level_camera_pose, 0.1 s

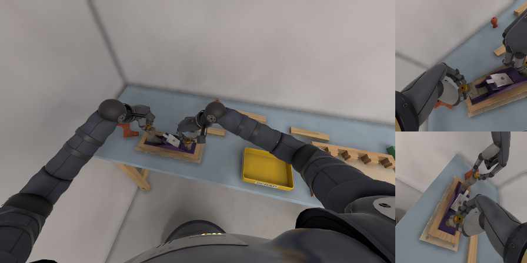R -43 589 374, 1 100 0, -95 1 30, 17, tips 15 30 124, 24 62 126, 5 62 125, -9 40 59, -21 39 54. L -213 537 414, 1 100 -1, -16 0 -99, 18, tips 14 -29 124, 24 -61 125, 6 -62 125, -10 -40 60, -21 -40 54. Base. Head -9 55. Camera 679, 0 82 58, 100 0 0
R489647344501600500405501530017t500500500i500500500m500500500r500500500l500500500 L447634353501600499484500401018t500500500i500500500m500500500r500500500l500500500 B500500500 E500500

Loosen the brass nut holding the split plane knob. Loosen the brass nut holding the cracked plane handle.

R489647344501600500401501485002t500513496i499492498m500495497r500501499l500500499 L447634353500600500529500404003t503488497i498508497m500505498r500499498l500499499
